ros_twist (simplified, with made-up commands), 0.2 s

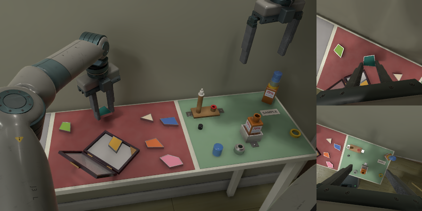R 598 -434 1050, 0 0 -100, -6 -100 0, 128. L 765 42 836, 0 0 -100, 33 -94 0, 46. Camera 85 150 1489, 67 -31 -68, -40 -92 2

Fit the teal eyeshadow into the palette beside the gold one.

right_twist: {linear: {x: 0.000, y: 0.000, z: 0.000}, angular: {x: 0.00, y: 0.00, z: 0.00}}
right_gripper: {position: 0.128}
left_twist: {linear: {x: -0.051, y: 0.025, z: 0.003}, angular: {x: 0.01, y: 0.04, z: -1.91}}
left_gripper: {position: 0.042}
